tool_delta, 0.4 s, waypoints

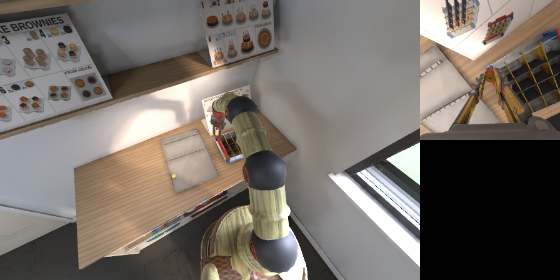R 54 950 708, 0 100 0, 99 0 -14, 23. Base. Camera 1865, 0 83 56, 100 0 0

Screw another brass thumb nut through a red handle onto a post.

R500501501500500501492 B500499500
